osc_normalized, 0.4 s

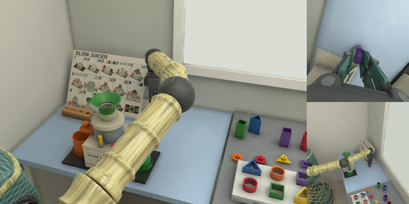R 967 -160 98, 0 -1 -100, -99 -17 0, 23. Base. Camera -293 -594 926, 80 28 -53, 32 -95 -1

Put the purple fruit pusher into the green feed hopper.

[-0.005, 0.002, 0.049, 0.000, 0.000, 0.000, 0.71, 0.000, 0.000, 0.000]
